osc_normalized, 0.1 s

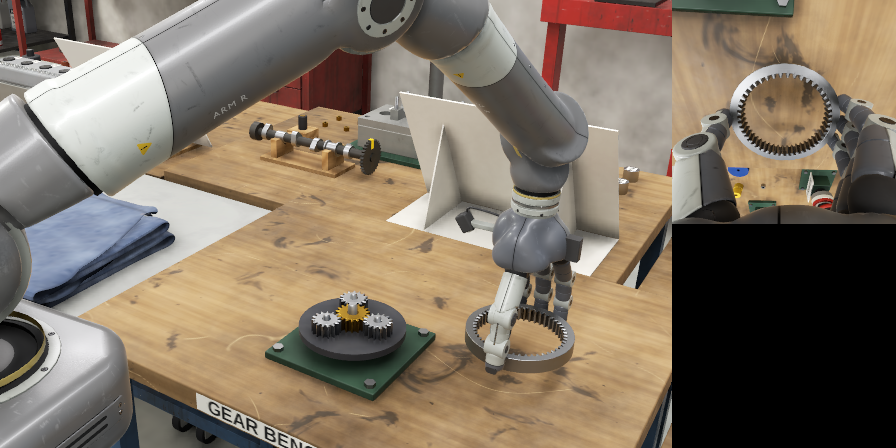R 663 -308 920, 0 0 -100, 99 -11 0, 140, tips 0 -82 178, 30 76 179, 0 81 178, -30 76 179. Base. Camera -283 -513 1500, 81 42 -42, 46 -89 1

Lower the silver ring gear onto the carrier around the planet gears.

[-0.028, 0.101, 0.082, 0.000, -0.001, -0.007, -0.64, 0.000, 0.000, 0.000, 0.000, 0.000, 0.000, 0.000, 0.000, 0.000, 0.000, 0.000, 0.000, 0.000, 0.000, 0.000]
